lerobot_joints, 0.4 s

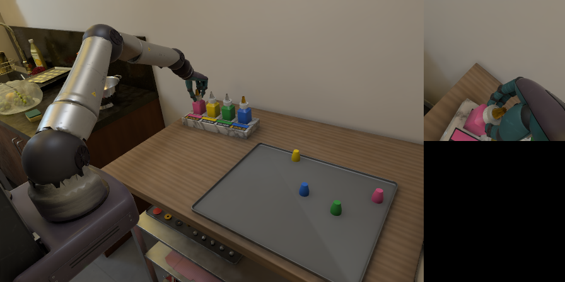R joints -33 67 -22 50 10 28 19, 763 281 114, 3 1 -100, 100 7 3, 26, tips 11 25 124, 24 64 125, 6 67 126, -10 42 56, -22 42 51. Torso joints 772. Base. Camera -98 -552 627, 63 57 -53, 61 -78 -11
{"j1.pos": -32.6, "j2.pos": 67.5, "j3.pos": -22.1, "j4.pos": 49.7, "j5.pos": 9.9, "j6.pos": 28.3, "j7.pos": 19.2, "grip.pos": 27, "thumb_x.pos": 11.0, "thumb_y.pos": 25.1, "thumb_z.pos": 123.8, "index_x.pos": 24.1, "index_y.pos": 64.4, "index_z.pos": 125.3, "middle_x.pos": 5.9, "middle_y.pos": 67.0, "middle_z.pos": 125.5, "ring_x.pos": -10.2, "ring_y.pos": 41.8, "ring_z.pos": 56.1, "little_x.pos": -21.8, "little_y.pos": 41.5, "little_z.pos": 51.0, "t1.pos": 771.6, "forward.pos": 0.0, "left.pos": 0.0, "turn_left.pos": 0.0}

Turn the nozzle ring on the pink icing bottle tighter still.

{"j1.pos": -39.8, "j2.pos": 73.6, "j3.pos": -37.8, "j4.pos": 42.3, "j5.pos": 9.5, "j6.pos": 41.3, "j7.pos": 47.4, "grip.pos": 11, "thumb_x.pos": 23.0, "thumb_y.pos": 56.1, "thumb_z.pos": 111.8, "index_x.pos": 21.1, "index_y.pos": 48.5, "index_z.pos": 119.3, "middle_x.pos": 5.3, "middle_y.pos": 49.7, "middle_z.pos": 118.4, "ring_x.pos": -10.1, "ring_y.pos": 43.3, "ring_z.pos": 55.4, "little_x.pos": -21.4, "little_y.pos": 41.5, "little_z.pos": 50.9, "t1.pos": 771.7, "forward.pos": -0.2, "left.pos": -0.3, "turn_left.pos": 0.0}
